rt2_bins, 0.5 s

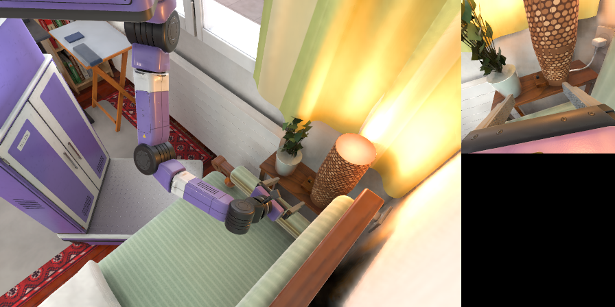R 745 -288 803, 67 55 -50, 63 -78 0, 110. Camera 531 -723 1655, 1 57 -82, 100 0 2

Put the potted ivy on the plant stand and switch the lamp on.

1 128 128 128 128 128 128 1
